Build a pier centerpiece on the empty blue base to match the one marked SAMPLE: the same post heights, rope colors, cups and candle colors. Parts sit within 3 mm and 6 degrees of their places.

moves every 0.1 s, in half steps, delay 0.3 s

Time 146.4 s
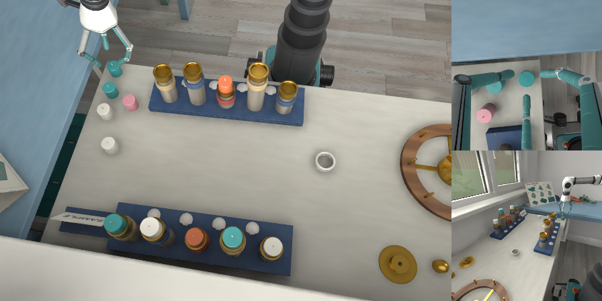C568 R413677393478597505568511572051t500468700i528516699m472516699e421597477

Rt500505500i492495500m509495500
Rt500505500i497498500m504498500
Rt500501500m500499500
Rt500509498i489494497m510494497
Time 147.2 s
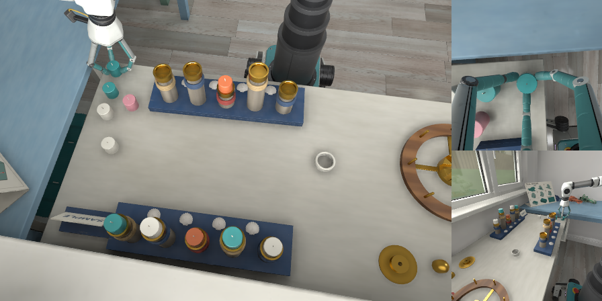C568 R413688393478598505568511573032t500478699i519511699m480511699e420596475

R518416495499514502500e500502496
R536392488500520500500e494500484
R560380481500526500500i481489493e486496463
R583386475502526501500t500515496i478487492m522487492
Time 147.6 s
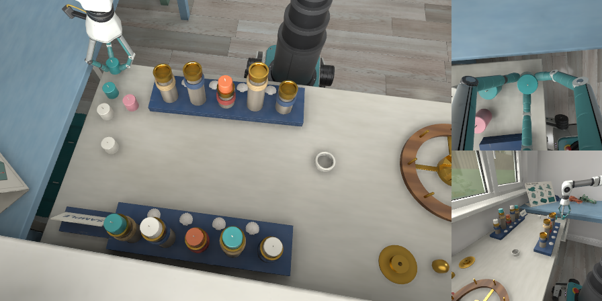C568 R414683393479598506569511572030t500480698i519511699m481512699e420596476

R603398466502528501500t500517494i475486490m525486490
R616414463502528501500t500519494i472484489m527485489
R626428459500528500500
R633438459501528498500t500519494
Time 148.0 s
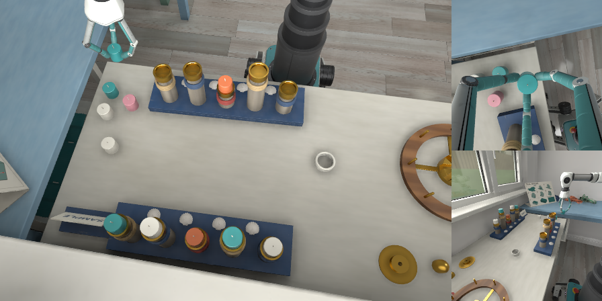C568 R423665389479597508578512561030t500480699i519511699m481511699e418596471

R637446457501528498500
R637448457501528498500
R638450455501528498500
R637450457501528498500
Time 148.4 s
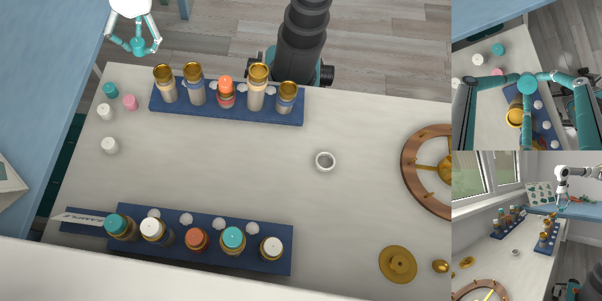C568 R443654383480597511587512549030t500480698i519512699m481512699e412587453

R638450458501528498500
R638450458501530498500e542420356
R640448456498530499500
R637450457498530499500
